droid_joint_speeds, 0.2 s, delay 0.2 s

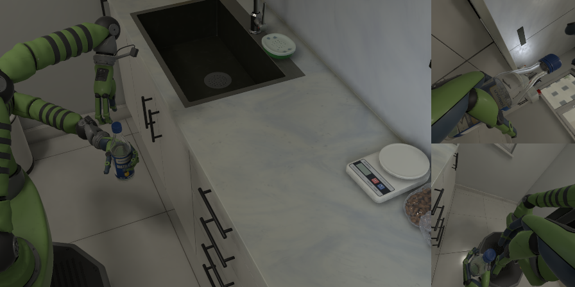R joints -79 66 -64 69 17 115 143, 451 123 928, 0 0 -100, -56 -83 0, 45, tips 15 11 146, 23 71 144, 6 71 144. L joints 84 93 69 135 -45 13 15, 433 66 750, -24 -97 0, -97 24 0, 50, tips 15 -5 149, 22 -78 143, 5 -61 144. Torso joints 269. Camera 293 -1135 1945, 27 68 -68, 92 -38 -2

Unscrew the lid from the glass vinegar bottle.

[0.00, 0.00, 0.00, 0.00, 0.00, 0.00, 0.00, 0.62, 0.000, 0.000, 0.000, 0.000, 0.000, 0.000, 0.000, 0.000, 0.000, 0.00, 0.00, 0.00, 0.00, 0.00, 0.00, 0.00, 0.71, 0.000, 0.000, 0.000, 0.000, 0.000, 0.000, 0.000, 0.000, 0.000, 0.000]
